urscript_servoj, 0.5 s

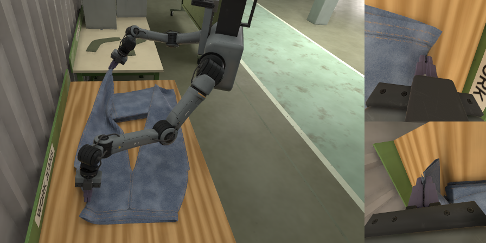R joints 63 25 -53 79 -71 -42 10, 675 -114 979, 54 17 -83, -79 -25 -56, 7. L joints 26 31 30 63 37 -89 33, 431 747 870, 4 27 -96, 94 33 13, 3. Torso joints 423. Base. Camera 51 1274 1810, 6 -77 -64, -98 -17 12
servoj([1.0944, 0.4353, -0.9234, 1.3807, -1.2364, -0.7375, 0.1830]) # right
rq_move(236) # right
servoj([0.4598, 0.5421, 0.5222, 1.0941, 0.6470, -1.5595, 0.5772]) # left
rq_move(248) # left
set_torso([0.423])
set_base([0.000, 0.000, 0.0000])

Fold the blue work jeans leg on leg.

servoj([1.0338, 0.5529, -0.8797, 1.5967, -1.2219, -0.7602, 0.2396]) # right
rq_move(242) # right
servoj([0.3455, 0.4731, 0.6653, 1.3903, 0.6601, -1.6150, 0.4653]) # left
rq_move(243) # left
set_base([0.000, 0.000, -0.0001])
